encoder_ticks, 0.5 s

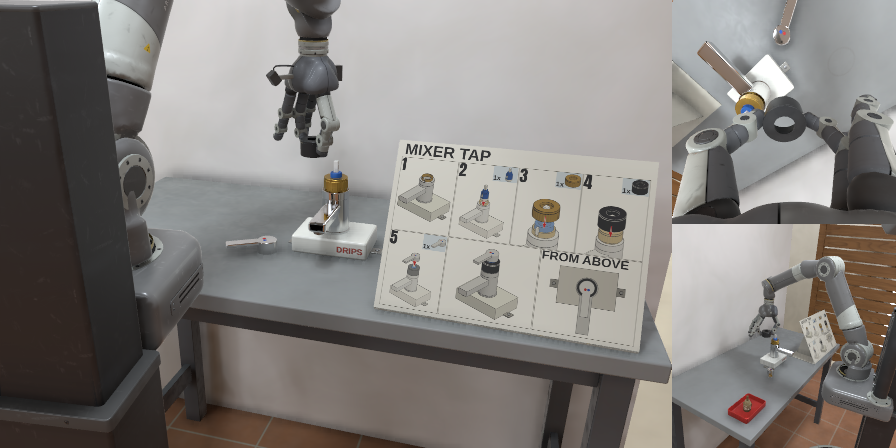R joints 13 24 -7 93 -17 74 -82, 595 -177 217, 1 1 -100, 76 65 1, 48, tips 0 -36 175, 30 102 174, 0 35 177, -30 95 176. Torso joints 712. Camera -601 -402 528, 92 13 -38, 15 -99 1
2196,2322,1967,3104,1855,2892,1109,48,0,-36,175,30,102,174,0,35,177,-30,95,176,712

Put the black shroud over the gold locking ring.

2321,2285,2036,3111,1809,2932,572,33,0,2,160,30,108,170,0,-21,148,-30,95,176,712
